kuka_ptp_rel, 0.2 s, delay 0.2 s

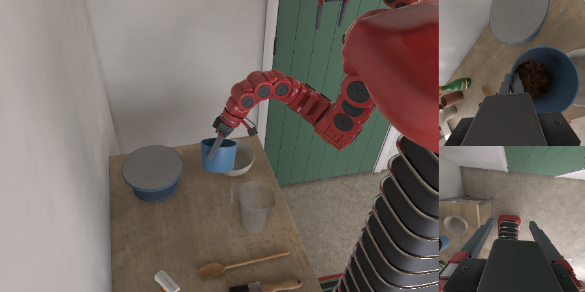R joints -2 38 -10 2 8 -39 23, 680 6 1312, 0 0 -100, 0 -100 0, 80. L joints 43 7 -28 33 -88 -33 -38, 314 530 1086, -15 48 -86, 78 -48 -40, 7. Torso joints 878. Camera -625 695 2047, 71 -15 -69, -21 -98 0

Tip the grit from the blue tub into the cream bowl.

L: PTP_REL {A1 -2.44, A2 -0.07, A3 0.93, A4 -0.34, A5 -1.47, A6 -0.17, A7 0.44}
L: GRIP(0.0)
